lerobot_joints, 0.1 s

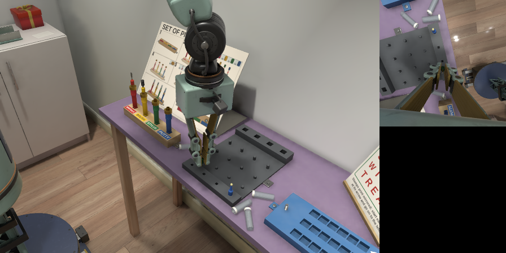R joints 46 43 112 0 25 66, 523 -518 70, 1 0 -100, -92 38 -1, 11. Torso joints 146. Camera 74 -961 637, 54 59 -59, 74 -67 1
{"j1.pos": 46.4, "j2.pos": 42.6, "j3.pos": 112.4, "j4.pos": 0.0, "j5.pos": 24.6, "j6.pos": 65.9, "grip.pos": 6, "t1.pos": 146.4}

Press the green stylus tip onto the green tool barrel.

{"j1.pos": 43.8, "j2.pos": 38.9, "j3.pos": 114.9, "j4.pos": -0.1, "j5.pos": 26.3, "j6.pos": 68.7, "grip.pos": 0, "t1.pos": 146.4}
